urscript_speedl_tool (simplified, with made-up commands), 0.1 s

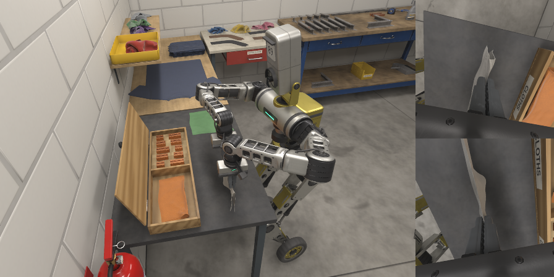R 32 820 899, -2 100 0, -99 -2 -14, 2. L 54 820 731, -1 100 0, -99 -1 -14, 2. Base. Camera 1793, -3 62 78, 100 5 0

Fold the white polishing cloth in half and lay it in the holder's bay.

right: speedl(in_tool([-0.011, 0.101, -0.089, -0.30, -0.02, 0.00]), a=5)
right: rq_move(255)
left: speedl(in_tool([-0.011, 0.101, -0.086, -0.30, 0.00, 0.00]), a=5)
left: rq_move(255)
set_base([0.000, 0.000, 0.00])
